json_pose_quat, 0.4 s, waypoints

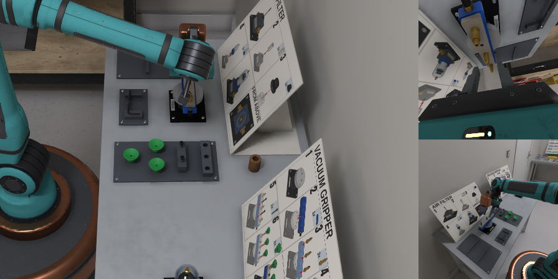R 543 2 136, 5 64 -77, -100 9 1, 39. Camera 343 -1339 1370, 13 66 -74, 99 -12 7
{"arm": {"position": [0.543, 0.002, 0.136], "rotation": [0.250, -0.633, 0.695, 0.232], "gripper": 0.039}}

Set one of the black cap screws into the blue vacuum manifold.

{"arm": {"position": [0.539, -0.033, 0.142], "rotation": [0.221, -0.513, 0.817, 0.143]}}
